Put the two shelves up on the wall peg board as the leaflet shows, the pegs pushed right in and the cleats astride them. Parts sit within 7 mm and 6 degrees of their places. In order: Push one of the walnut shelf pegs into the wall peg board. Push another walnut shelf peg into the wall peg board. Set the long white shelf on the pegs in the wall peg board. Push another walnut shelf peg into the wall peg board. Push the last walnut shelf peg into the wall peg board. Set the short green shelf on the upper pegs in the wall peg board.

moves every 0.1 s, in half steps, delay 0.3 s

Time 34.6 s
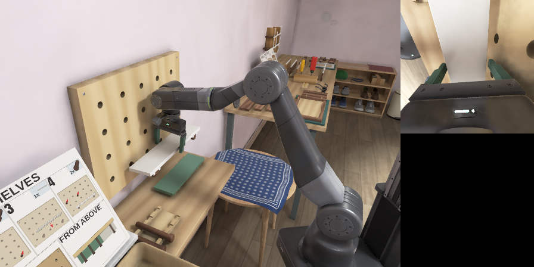C528 R473645487490599505410489543101e548557429

R505470496516500539500
R504472498518500540500
R504476498519500538500
R504478498517500537500
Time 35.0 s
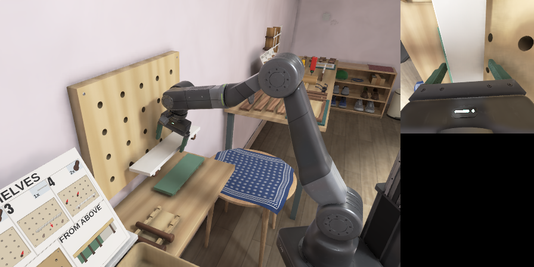C528 R474641487472595514414469541101e555552425

R498482499514500532500
R489488505511500523500
R481498509506500512500
R477502511504500505500
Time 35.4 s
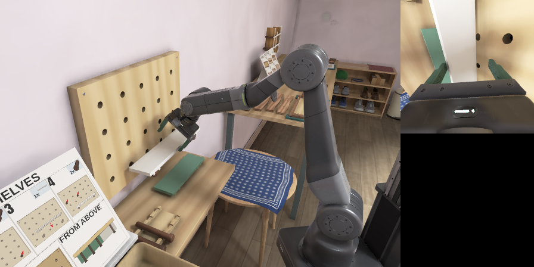C528 R474636487446580526428441535101e567545420

R483504507
R492502501
hold
hold
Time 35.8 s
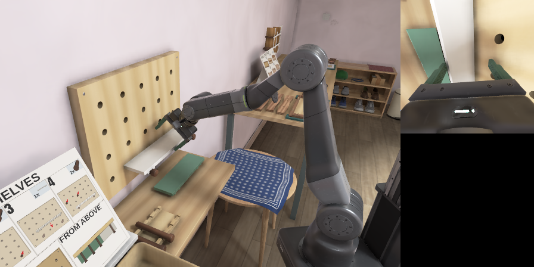C528 R470636489440575529433433532101e567545420

R519496491498500499500
R535494483496500495500
R549486476494500488500
R553484474493500483500
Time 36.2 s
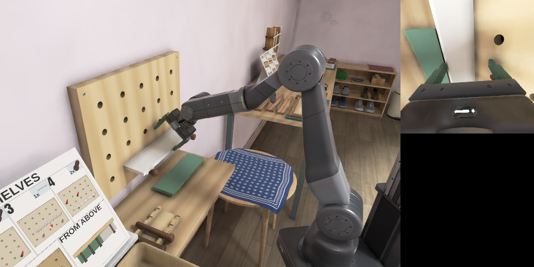C528 R469636489440575529432434532101e566546420

R545486478493500485500
R531490485494500488500
R516494492
hold
